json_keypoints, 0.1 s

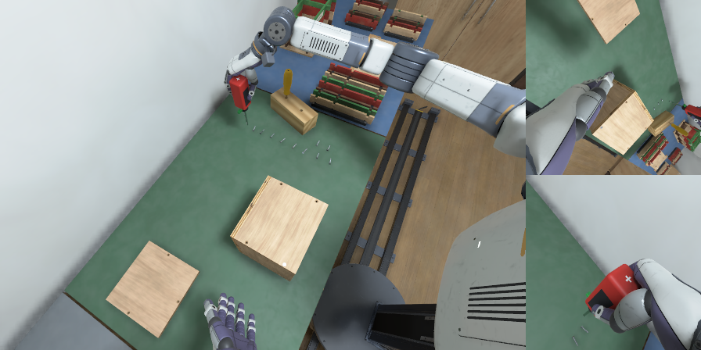R 734 -298 218, -1 9 -100, 92 39 2, 32, tips 31 24 123, 18 74 126, 4 68 124, -12 65 122, -28 67 110. L 433 170 288, 19 -97 -15, -36 -21 91, 28, tips 55 -104 75, 26 -140 101, 5 -153 102, -18 -144 98, -40 -123 85. Base. Camera 377 175 773, 26 -40 -88, -87 -49 -3
{"right": {"points": [735.6, -309.0, 337.9, 710.4, -308.5, 217.8, 758.1, -288.4, 219.0], "thumb": [31.1, 24.3, 123.2], "index": [18.5, 74.4, 125.7], "middle": [3.7, 67.7, 124.2], "ring": [-12.2, 65.3, 121.9], "little": [-28.1, 66.9, 109.5]}, "left": {"points": [410.8, 286.2, 305.9, 424.4, 164.7, 310.1, 441.8, 174.7, 266.1], "thumb": [55.2, -103.5, 74.8], "index": [26.3, -140.4, 100.8], "middle": [4.8, -153.4, 102.1], "ring": [-17.8, -144.5, 98.0], "little": [-39.6, -122.9, 85.3]}, "base": [0.0, 0.0, 0.000]}

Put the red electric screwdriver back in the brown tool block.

{"right": {"points": [708.9, -338.9, 360.0, 691.3, -332.1, 240.1, 726.1, -319.9, 241.3], "thumb": [26.3, 61.3, 108.2], "index": [19.3, 47.7, 117.8], "middle": [4.8, 58.0, 120.9], "little": [-28.0, 66.8, 109.5]}, "left": {"points": [409.7, 286.2, 306.4, 423.4, 164.6, 310.3, 440.7, 174.6, 266.8], "thumb": [55.2, -103.6, 74.7], "index": [27.1, -143.2, 97.1], "middle": [4.6, -153.3, 101.7]}, "base": [0.1, -0.1, 0.000]}
